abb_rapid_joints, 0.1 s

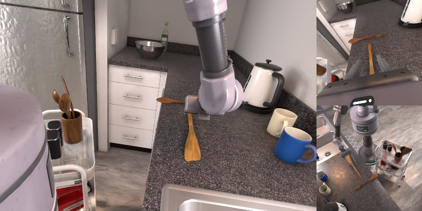R joints 19 63 90 77 55 18, 641 -6 1002, 54 59 -60, 75 -66 2, 55. Torso joints 302. Camera 118 -374 1318, 61 66 -44, 77 -63 12
MoveAbsJ [18.9,63.3,90.3,77.0,55.1,17.6], vmax, fine, tool0;
g_MoveTo 54.6;
Set_torso [302.0];

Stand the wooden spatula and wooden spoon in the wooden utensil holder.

MoveAbsJ [18.7,64.6,91.1,82.0,54.8,15.4], vmax, fine, tool0;
